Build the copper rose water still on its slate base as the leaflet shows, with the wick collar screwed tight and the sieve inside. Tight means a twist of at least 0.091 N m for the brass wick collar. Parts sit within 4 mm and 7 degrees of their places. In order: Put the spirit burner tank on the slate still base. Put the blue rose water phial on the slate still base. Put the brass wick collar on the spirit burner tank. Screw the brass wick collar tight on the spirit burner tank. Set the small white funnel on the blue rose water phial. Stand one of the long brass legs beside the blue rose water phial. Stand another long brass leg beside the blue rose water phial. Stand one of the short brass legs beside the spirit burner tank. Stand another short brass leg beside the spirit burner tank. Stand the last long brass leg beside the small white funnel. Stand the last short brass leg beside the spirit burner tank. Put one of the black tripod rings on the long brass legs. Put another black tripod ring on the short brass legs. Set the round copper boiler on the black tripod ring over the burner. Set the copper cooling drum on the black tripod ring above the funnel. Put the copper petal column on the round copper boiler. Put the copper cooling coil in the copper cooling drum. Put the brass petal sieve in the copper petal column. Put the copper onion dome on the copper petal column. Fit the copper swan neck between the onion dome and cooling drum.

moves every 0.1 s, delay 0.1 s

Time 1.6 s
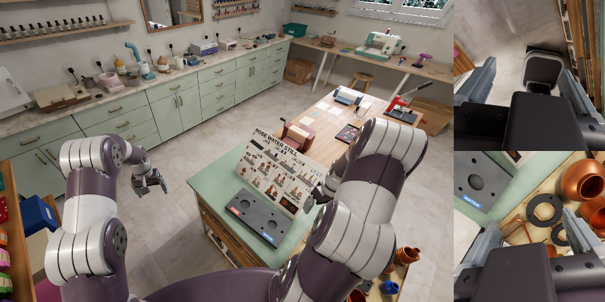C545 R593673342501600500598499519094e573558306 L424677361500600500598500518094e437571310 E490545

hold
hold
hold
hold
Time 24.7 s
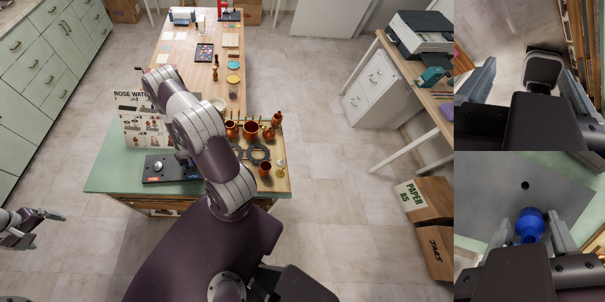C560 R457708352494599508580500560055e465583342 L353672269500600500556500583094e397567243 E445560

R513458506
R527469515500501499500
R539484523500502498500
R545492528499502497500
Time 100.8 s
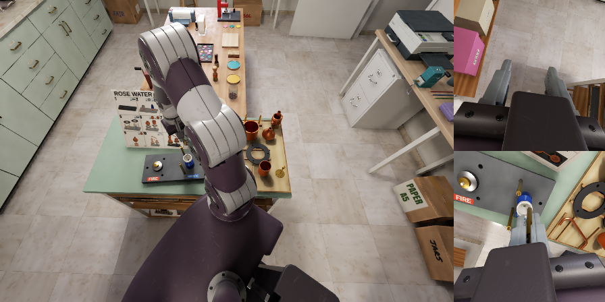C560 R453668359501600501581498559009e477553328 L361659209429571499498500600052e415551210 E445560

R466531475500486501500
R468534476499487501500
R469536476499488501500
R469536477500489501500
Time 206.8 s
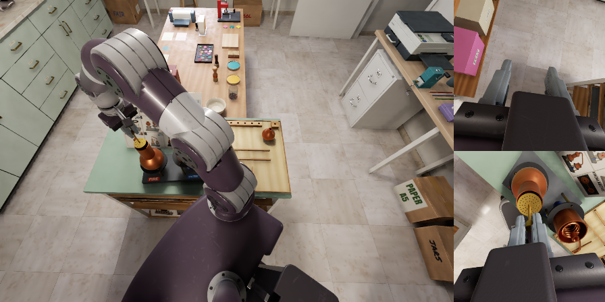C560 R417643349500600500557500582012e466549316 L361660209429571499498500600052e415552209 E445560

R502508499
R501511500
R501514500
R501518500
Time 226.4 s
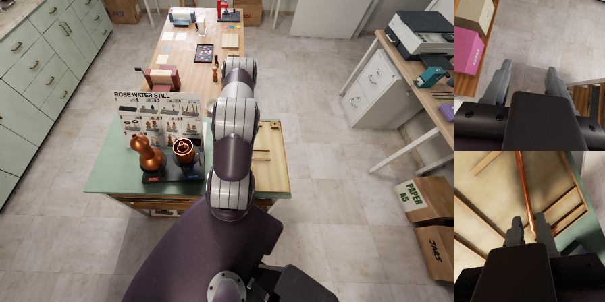C560 R512709348500595470456473414021e511585355 L361660209429571499498500600052e414552209 E445560

R500514494
R500513495
R500508497
hold
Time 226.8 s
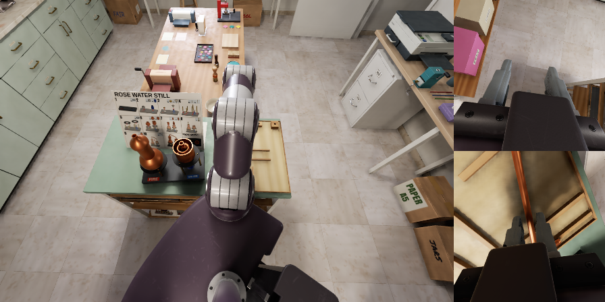C560 R512716346500595470456473414021e512591357 L361660209429571499498500600052e414552209 E445560

hold
R500499499500500499479
hold
R500499499500500500500
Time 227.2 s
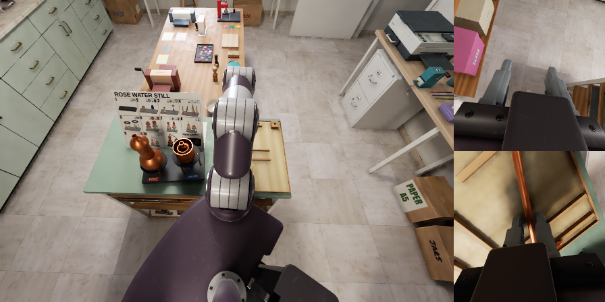C560 R512716346501595470456473414016e511592357 L361660209429571499498500600052e414552209 E445560

hold
hold
hold
R500486499502500501500
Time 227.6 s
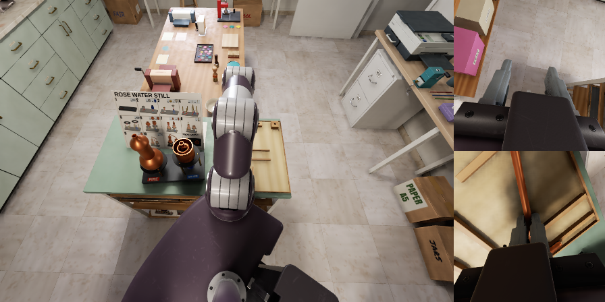C560 R512716346501595470456473414009e511592357 L361660209429571499498500600052e414552209 E445560

R499472501505500501500
R495462507509499501500
R490458513514497501500
R483460521516495500500
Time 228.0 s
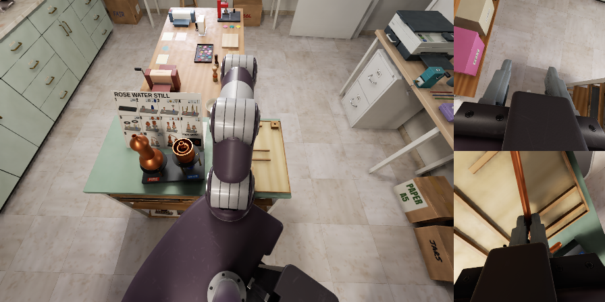C560 R510704348500598481458482411009e511581353 L361660209429571499498500600052e414552209 E445560

R477464527516494500500
R474467531517494501500
R473467533517494502500e483475469 Le499500500
R472465534518495502500
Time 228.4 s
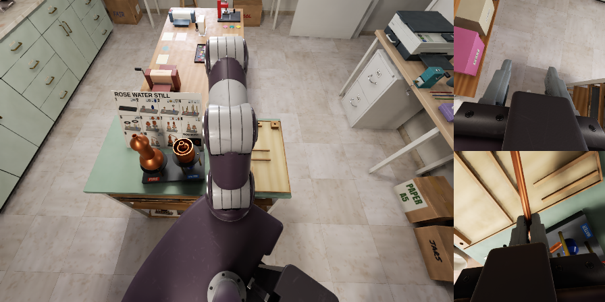C560 R501688360500600506465505406009e503564343 L361660209429571499498500600052e415552209 E445560

R470463533518496503500
R469462534518497504500
R468462533518497505500e491483479
R468463530518497506500e493485481 Le500500500
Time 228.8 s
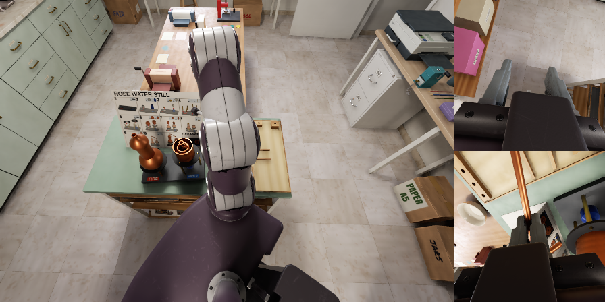C560 R487670376493593535470531410009e497553329 L361660209429571499498500600052e414551210 E445560

R467465524517498507500e494487482
R467466515516498506500e493489480
R468467507515499504500
R470471496513503500500
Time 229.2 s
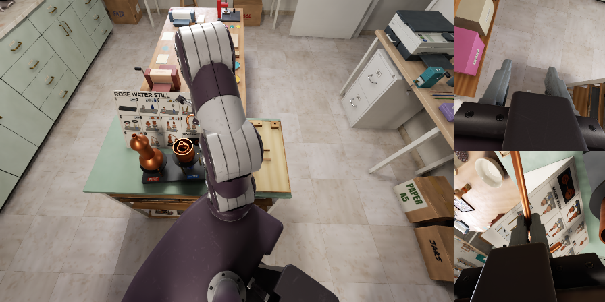C560 R474658383485583553469547418009e494549323 L361660209429571499498500600052e414552209 E445560

R472473488511506496500
R473476480510507494500
R471477473512506494500
R469477468514504495500
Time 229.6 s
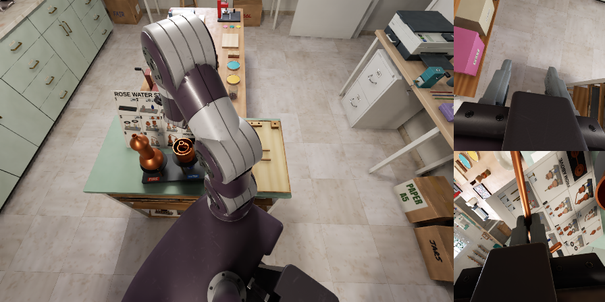C560 R462647377495573568465562430009e487543314 L361660209429571499498500600052e414552209 E445560

R469477466515503497500
R469476466516502499500
R468476466517500500500
R468477468518499502500
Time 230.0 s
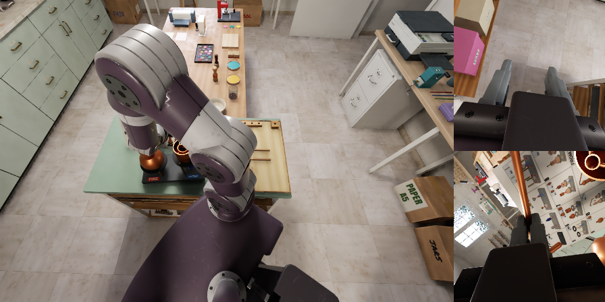C560 R448636362501556583465578448009e477542303 L361660209429571499498500600052e414552210 E445560

R468479470518498504500
R472488477516498505500
R478501487513498504500
R486512497508498503500
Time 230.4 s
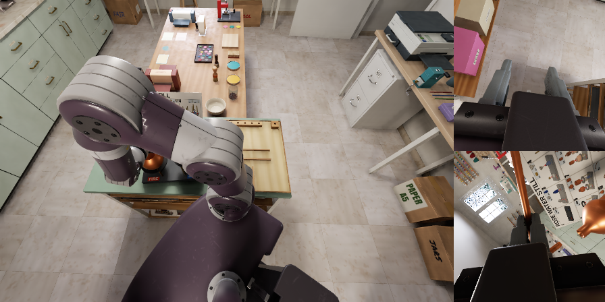C560 R436630350497534594462586467009e467546293 L361660209429571499498500600052e414552210 E445560

R493520505503498502500
R498518507
hold
R502501501
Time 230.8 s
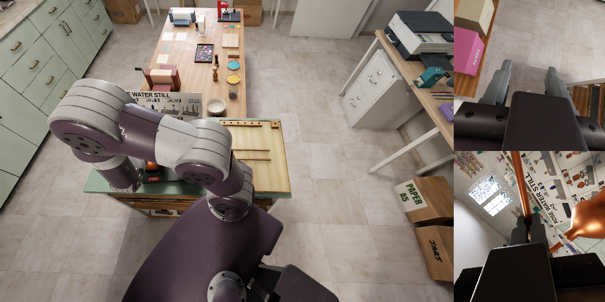C560 R433637351494529595461587471009e458554293 L361660209429571499498500600052e415552210 E445560

hold
hold
R501504500
R500508500500499501500e492506501
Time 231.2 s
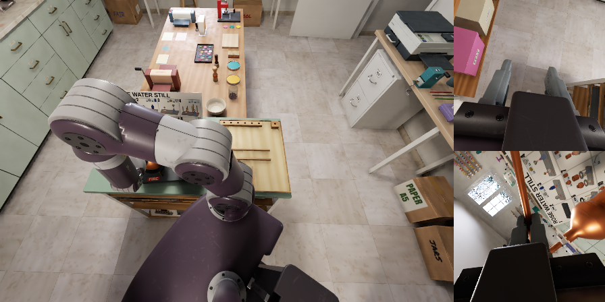C560 R433637351494530595460587470009e458554294 L361660209429571499498500600052e414552210 E445560

R500509500e490506501 Le502500500
R501510500
R502511500
R502509500
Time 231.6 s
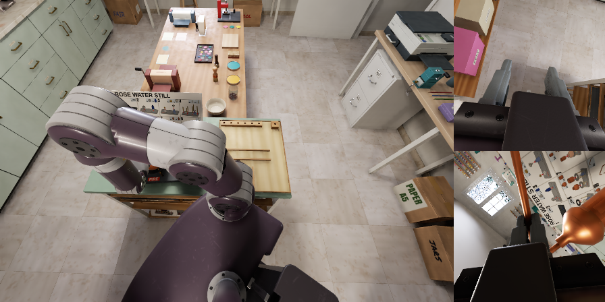C560 R433642351493530595460587470009e454557294 L361661209429571499498500600052e415552210 E445560

R502506500
hold
R501500499499500500500
hold
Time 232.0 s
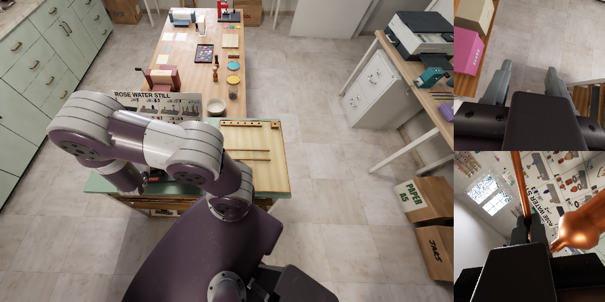C560 R433644351493529595460587470009e452560294 L361661209429571499498500600052e415552210 E445560

hold
R502501500500500500515
R502501500500500500513
R501500500
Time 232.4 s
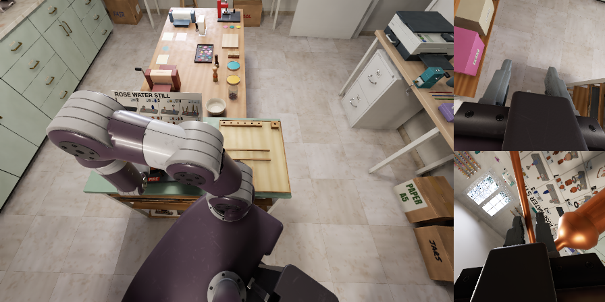C560 R433644351493529595460587470024e452560294 L361661209429571499498500600052e415552210 E445560

R501499500
hold
hold
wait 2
R502496491
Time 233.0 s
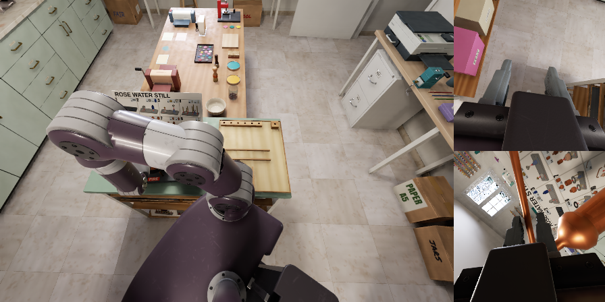C560 R433644351493530595460587470022e452560294 L361661209429571499498500600052e415552210 E445560

R504492481
R509487472
R514482468
R518479469
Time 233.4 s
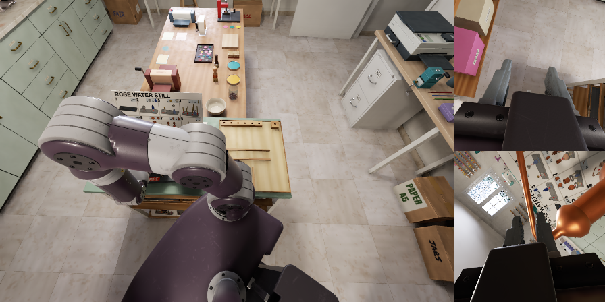C560 R435640342493530595460587470022e455557288 L361661209429571499498500600052e415552210 E445560

R521479474
R518483481
R512488487
R507494493
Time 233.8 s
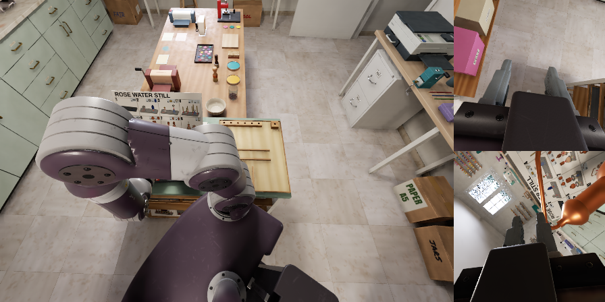C560 R442632332492530595460587470022e463549280 L361660209429571499498500600052e415552210 E445560

hold
hold
hold
hold
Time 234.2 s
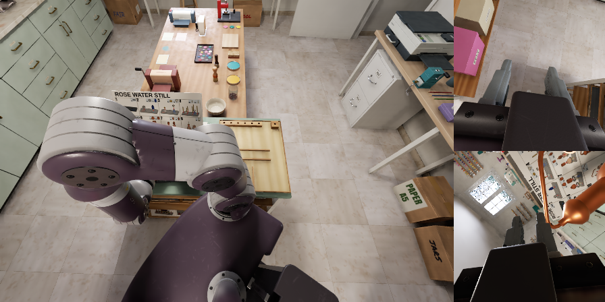C560 R443632330493530595460587470022e466548279 L361661209429571499498500600052e415552210 E445560

hold
R502499501
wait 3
R501500500500500500540
R501500500500500500540
R501499500500500500540
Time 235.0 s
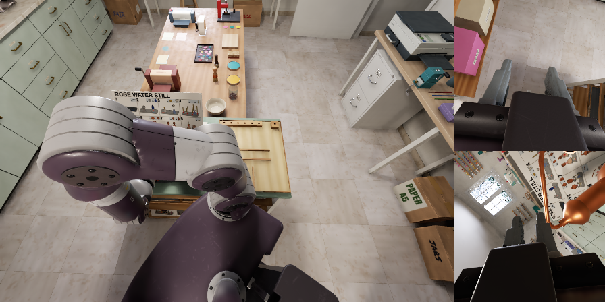C560 R443631330493530595460587470027e465548279 L361661209429571499498500600052e415552210 E445560

R502499500500500500536
hold
hold
hold
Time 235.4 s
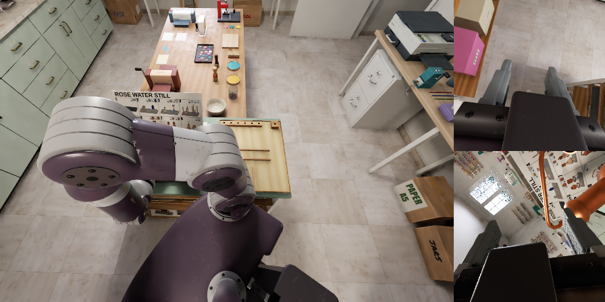C560 R443631330493530595460587470094e466548279 L361661209429571499498500600052e415552210 E445560

hold
hold
hold
hold
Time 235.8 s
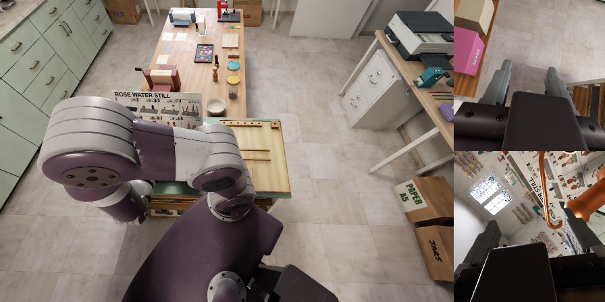C560 R443631330493530595460587470094e466548279 L361661209429571499498500600052e415552210 E445560

hold
hold
hold
hold
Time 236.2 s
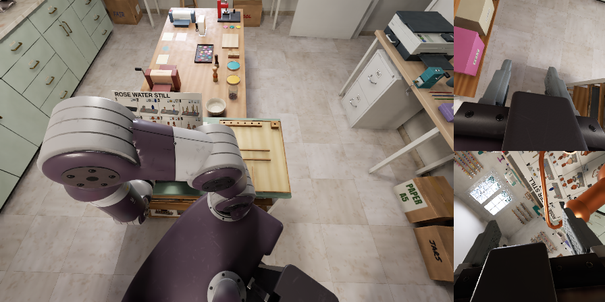C560 R443631330493530595460587470094e466548279 L361661209429571499498500600052e415552210 E445560

done
